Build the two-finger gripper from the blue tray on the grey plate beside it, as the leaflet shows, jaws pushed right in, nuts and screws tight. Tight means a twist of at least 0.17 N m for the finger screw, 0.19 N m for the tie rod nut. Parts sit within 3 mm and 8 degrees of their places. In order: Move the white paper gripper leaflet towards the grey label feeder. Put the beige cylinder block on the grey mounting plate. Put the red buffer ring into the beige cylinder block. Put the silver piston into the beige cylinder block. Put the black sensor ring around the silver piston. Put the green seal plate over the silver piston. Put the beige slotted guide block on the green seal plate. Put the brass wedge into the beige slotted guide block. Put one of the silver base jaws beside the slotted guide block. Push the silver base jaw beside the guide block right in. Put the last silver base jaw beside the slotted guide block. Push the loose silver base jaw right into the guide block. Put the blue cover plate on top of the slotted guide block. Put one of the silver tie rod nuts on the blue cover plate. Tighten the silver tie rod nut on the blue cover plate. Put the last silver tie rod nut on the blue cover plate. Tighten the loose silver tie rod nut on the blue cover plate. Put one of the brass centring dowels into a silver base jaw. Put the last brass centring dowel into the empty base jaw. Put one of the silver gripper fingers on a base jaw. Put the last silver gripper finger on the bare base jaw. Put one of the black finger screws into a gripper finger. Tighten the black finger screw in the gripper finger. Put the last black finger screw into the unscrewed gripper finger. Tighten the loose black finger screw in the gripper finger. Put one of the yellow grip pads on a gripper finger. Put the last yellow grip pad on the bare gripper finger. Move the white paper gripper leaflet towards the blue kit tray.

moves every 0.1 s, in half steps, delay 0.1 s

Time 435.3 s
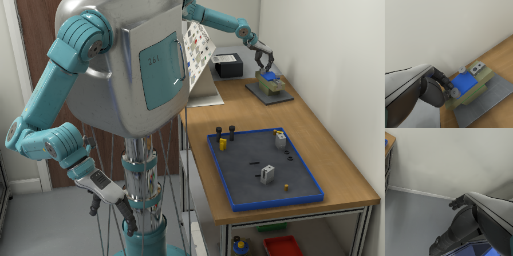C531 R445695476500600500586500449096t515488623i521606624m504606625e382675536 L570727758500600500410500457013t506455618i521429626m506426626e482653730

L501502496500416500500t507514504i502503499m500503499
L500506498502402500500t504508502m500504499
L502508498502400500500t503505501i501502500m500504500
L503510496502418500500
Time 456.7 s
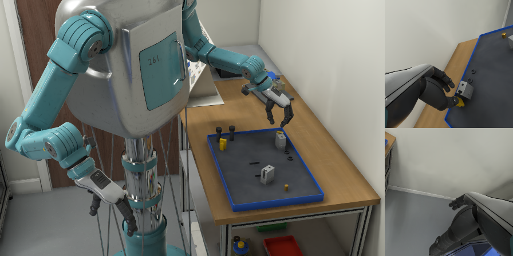C531 R445695476500600500586500449096t515488623i521606624m504606625e382675536 L569728639502600501407502537022t515471624i524434625m507434625e495679703

L496510373500516502500
L495512371498514502500
L495512371498514500500
L497512371498512500500
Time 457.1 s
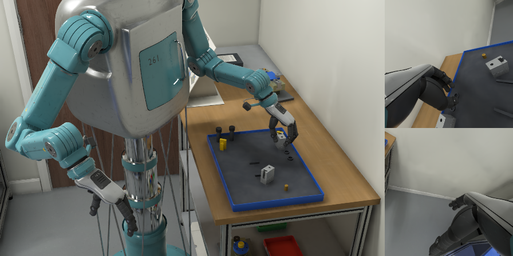C531 R445695476500600500586500449096t515488623i521606624m504606625e382675536 L568731608501600501413501549022t515471624i524434625m507434625e503686679

L497510371498512502500e529500402
L496510373498510502500e545486413
L495510379500510500500e558474424
L496516405500508500500e555472439
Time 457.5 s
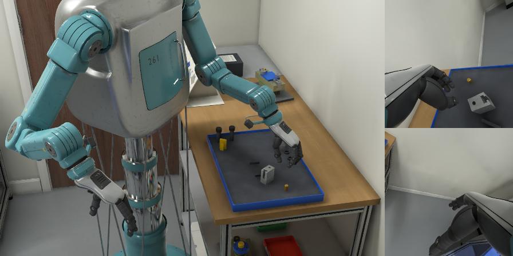C531 R445695476500600500586500449096t515488623i521606624m504606625e382675536 L568733585501600500416500554022t515471624i524434625m507434625e509686663

L499524443e532480461
L499522473
L500512492
hold
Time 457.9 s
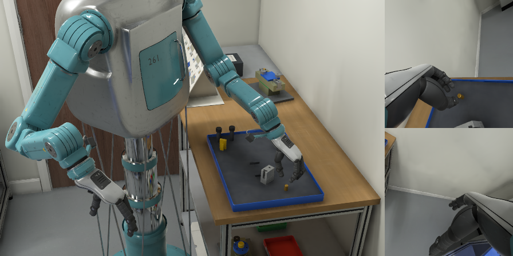C531 R445695476500600500586500449096t515488623i521606624m504606625e382675536 L568737573501600501418500557022t515471624i524434625m507434625e517681653

hold
hold
L500520500
L498538500
L498540500
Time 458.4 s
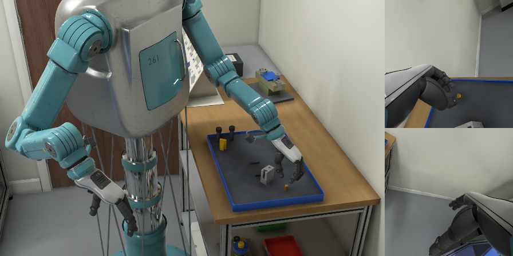C531 R445695476500600500586500449096t515488623i521606624m504606625e382675536 L568740573501600500418500557022t515471624i524434625m507434625e516682652

L498532500
L500520500
hold
hold
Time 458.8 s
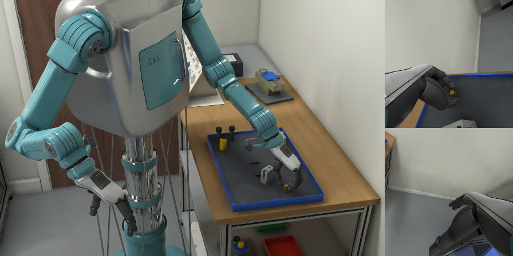C531 R445695476500600500586500449096t515488623i521606624m504606625e382675536 L567746573500600500418500557022t515471624i524434625m507434625e515682651

hold
Lt500494500i499505500m500505500
hold
Li500505500m500505500
Lt500495500i500505500m500505500
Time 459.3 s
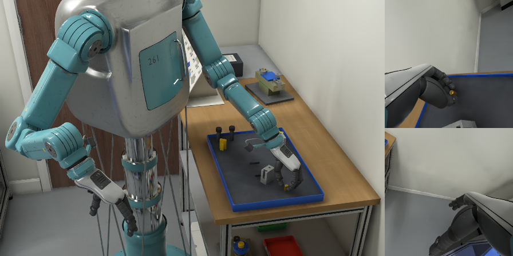C531 R445695476500600500586500449096t515488623i521606624m504606625e382675536 L567745573501600500418500557012t515466624i524439625m507439625e515682651

Lt500495500i500505500m500505500
Lt500495500i500506500m500505500
Lt500499500i500503500m500501500
Lt501495498i499502499m499501499
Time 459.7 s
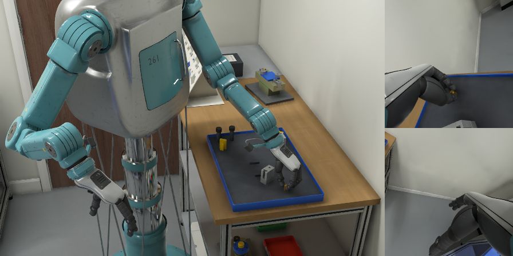C531 R445695476500600500586500449096t515488623i521606624m504606625e382675536 L567745573501600500418500557006t515464625i524444626m507443626e515682651

L500502502t501491497i499503498m499503498
Lt501488496i499504498m500505498
L503490507t501490497i499505498
L505468515500498500500i499506498m500505498
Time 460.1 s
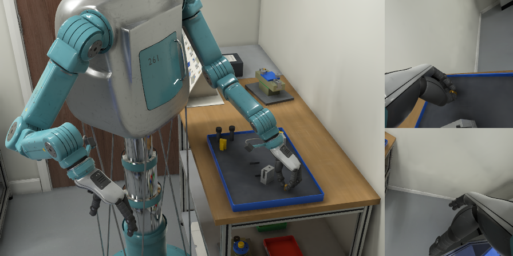C531 R445695476500600500586500449096t515488623i521606624m504606625e382675536 L567745574500600500418500557003t515462624i524443626m507444625e515682652

L518460542500494500500
L533470580500488502500
L544482608500484502500
L546484619500484500500e509494591
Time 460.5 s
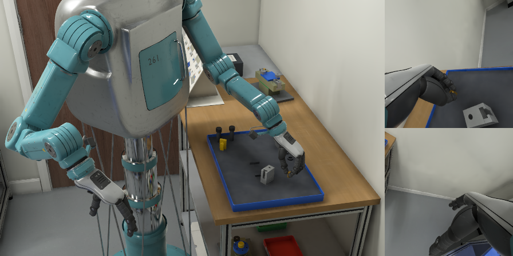C531 R445695476500600500586500449096t515488623i521606624m504606625e382675536 L572739586500600500414500552003t515462624i524444625m506444625e516682660

L545484623500482500500e508488593
L541484624500482500500
L537484625500482500500
L534484627500482500500
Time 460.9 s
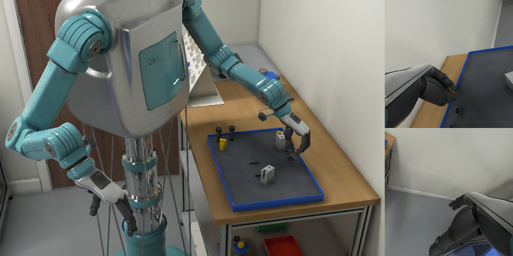C531 R445695476500600500586500449096t515488623i521606624m504606625e382675536 L582735615500600500408500539003t515462624i524444625m506444625e517679684

L530484626502482500500
L528486628502482500500
L524486629500482500500
L519486630500482500500
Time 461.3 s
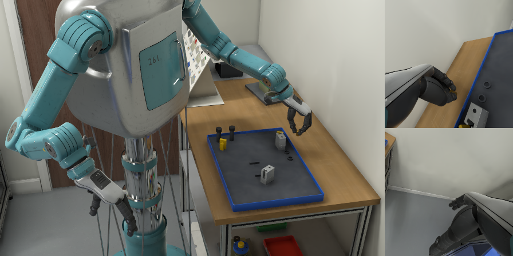C531 R445695476500600500586500449096t515488623i521606624m504606625e382675536 L587732639500600500404500528003t515462624i524444625m506444625e515675697

L516486629500482500500e485450577
L512486629500482500500e484446572
L507486630502482500500e481444568
L503488631502480500500e478444561
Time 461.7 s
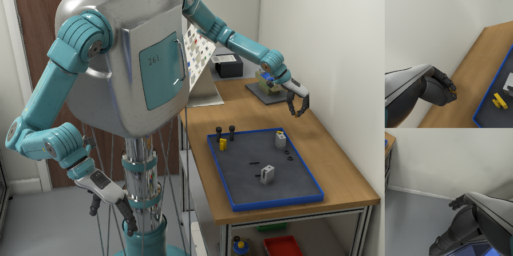C531 R445695476500600500586500449096t515488623i521606624m504606625e382675536 L590729670500600500401500513003t515462624i524444625m506444625e510661717

L499488632502480500500
L497488632500482500500
L493490631500482500500
L489490630502482500500
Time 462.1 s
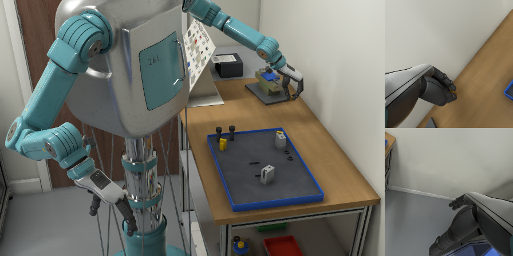C531 R445695476500600500586500449096t515488623i521606624m504606625e382675536 L590726694500600499400500501003t515462624i524444625m506444625e506652726

L485490630502482500500
L481490631502482500500
L479490628502482500500
L478490622502484500500e473484513
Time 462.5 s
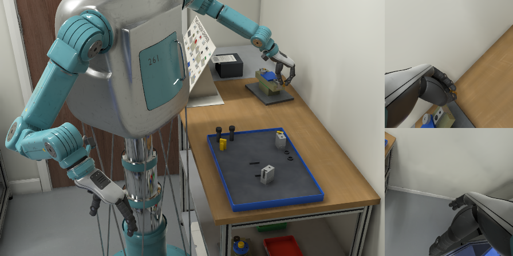C531 R445695476500600500586500449096t515488623i521606624m504606625e382675536 L585724725500600500401500487003t515462624i524444625m506444625e499641734

L483498599500486500500e471510502
L488514563500490500500e483524495
L494518529e495516495
L496512509e500506498
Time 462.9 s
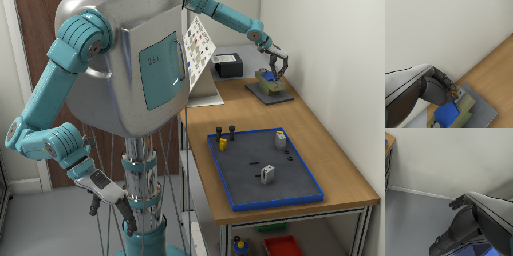C531 R445695476500600500586500449096t515488623i521606624m504606625e382675536 L583725740500600500402500480003t515462624i524444625m506444625e495643734

L500502502e500500500
hold
L500500500
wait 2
L498506498505500495500
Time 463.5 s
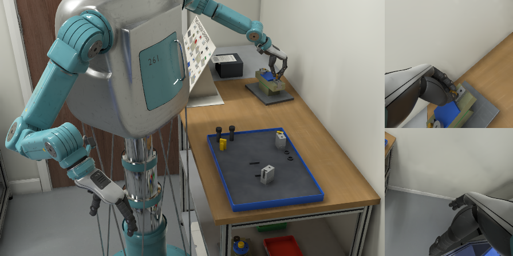C531 R445695476500600500586500449096t515488623i521606624m504606625e382675536 L583726740500600500402500480003t515462624i524444625m506444625e495643734

L496510497510500492500
L496510497
L498508500
L500510500
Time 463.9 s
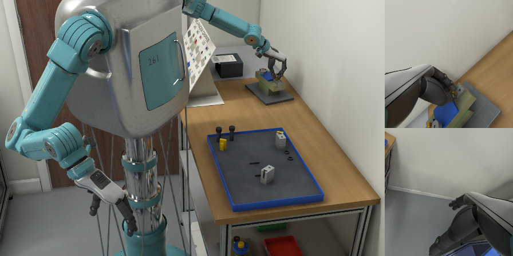C531 R445695476500600500586500449096t515488623i521606624m504606625e382675536 L582728740504600505402505480003t515462624i524444625m506444625e493647732

L500508500
L500504500
L500502500
hold
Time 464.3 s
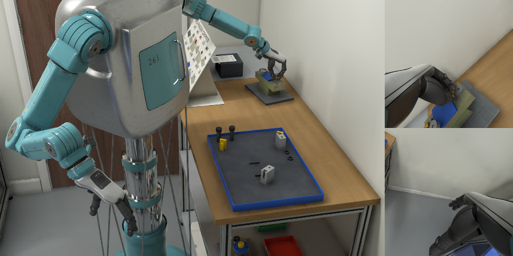C531 R445695476500600500586500449096t515488623i521606624m504606625e382675536 L582729740504600505402504480003t515462624i524444625m506444625e493648732

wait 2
Lt500495498i499503499m500502499
Lt499500500i500501500m500501500
Lt500501500i500499500m500499500
Lt500501500i500498500m500498500
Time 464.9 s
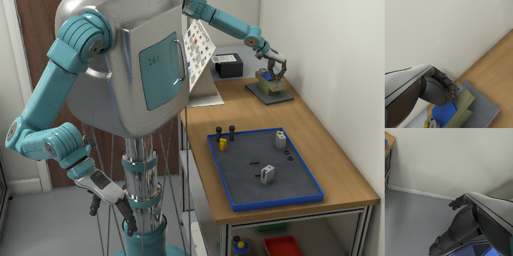C531 R445695476500600500586500449096t515488623i521606624m504606625e382675536 L582729740504600505402504480004t515463624i524443626m506444625e493648732

Lt500502500i500497500m500497500
Lt500503500i500497500m500497500
Lt500508500i500492500m500492500
Lt500513500i500488500m500487500
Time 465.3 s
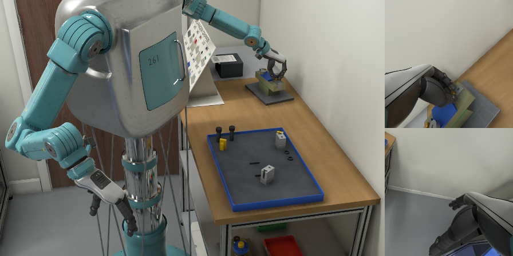C531 R445695476500600500586500449096t515488623i521606624m504606625e382675536 L582729740504600505402504480010t515465625i525440626m506441625e493648732

Li499489500
Lt500507500
hold
hold
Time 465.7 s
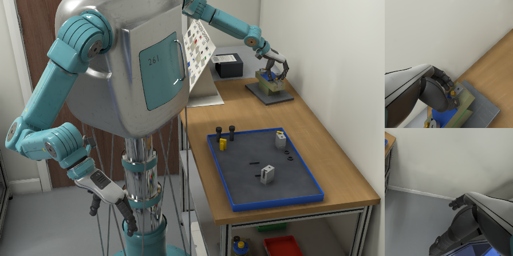C531 R445695476500600500586500449096t515488623i521606624m504606625e382675536 L582729740504600505402504480034t515477625i524428626m506428625e493648732

hold
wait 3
L501490496
L500470490
L495466462
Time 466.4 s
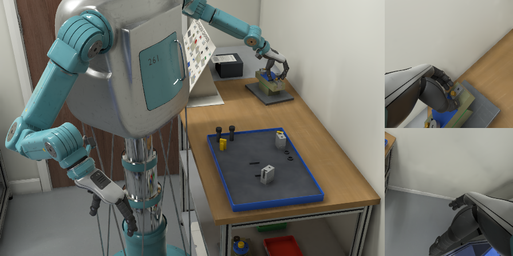C531 R445695476500600500586500449096t515488623i521606624m504606625e382675536 L582727739504600505402505480036t515478625i524427626m506428625e492647732

L491482423
L490496394e479538482
L490500384498500502500
L488500382
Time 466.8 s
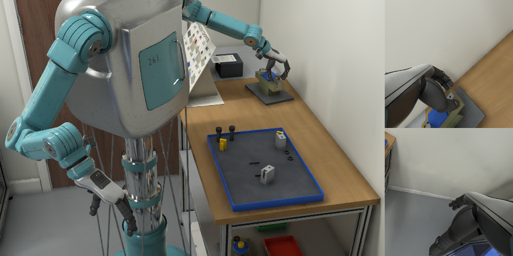C531 R445695476500600500586500449096t515488623i521606624m504606625e382675536 L580724723504600505402505480036t515478625i524427626m506428625e488653729

L489502380498500502500
L489504380498500502500
L489504380498500502500
L487504379498500502500
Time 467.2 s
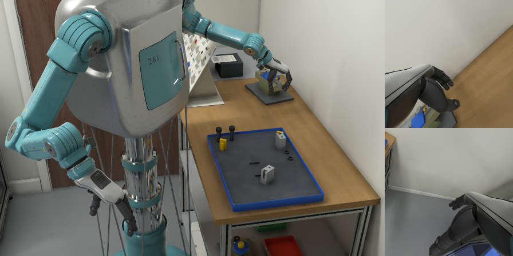C531 R445695476500600500586500449096t515488623i521606624m504606625e382675536 L578724697503600503402503479036t515478625i524427626m506428625e489664721

L487506379498500502500e524548452
L489508380498500502500
L489508380498500502500
L489508380498500502500
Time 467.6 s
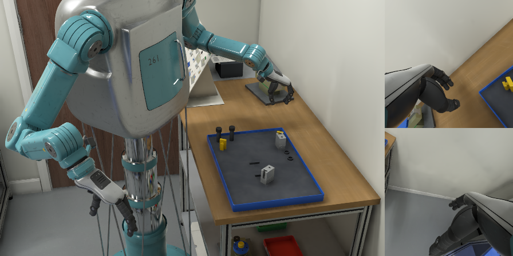C531 R445695476500600500586500449096t515488623i521606624m504606625e382675536 L576726672502600502402502479036t515478625i524427626m506428625e494675709

L487508379498500502500
L488508384498500502500
L489510392498500502500
L490514415e514520438
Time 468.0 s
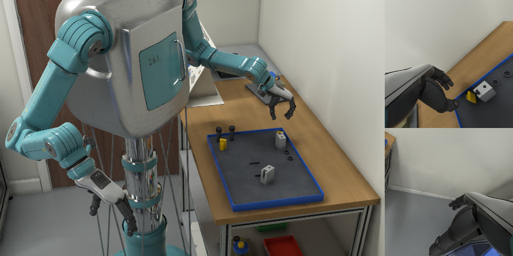C531 R445695476500600500586500449096t515488623i521606624m504606625e382675536 L573727647501600501402501478036t515478625i524427626m506428625e498684691

L494522448
L498522477
L500512492
hold
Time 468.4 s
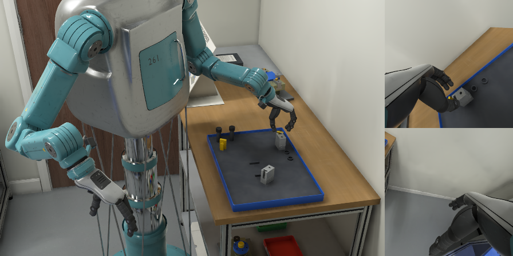C531 R445695476500600500586500449096t515488623i521606624m504606625e382675536 L572731637500600501402500479036t515478625i524427626m506428625e499686686

hold
L500520500
L502538500
L502542500
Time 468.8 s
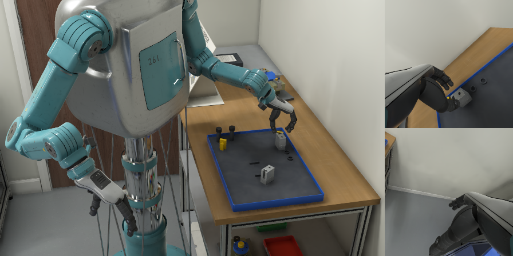C531 R445695476500600500586500449096t515488623i521606624m504606625e382675536 L572734636500600500402500479036t515478625i524427626m506428625e498686685

L500534498
L500520500
L500506500
hold
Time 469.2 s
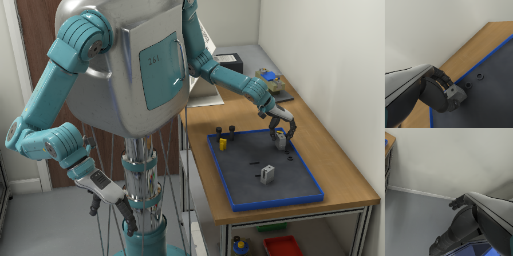C531 R445695476500600500586500449096t515488623i521606624m504606625e382675536 L573740636500600500402500479036t515478625i524427626m506428625e497686684

L500500500
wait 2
Lt501494500i500506500m500505500
hold
Lt500494500i500506500m500505500
Lt500495500i500506500m500505500
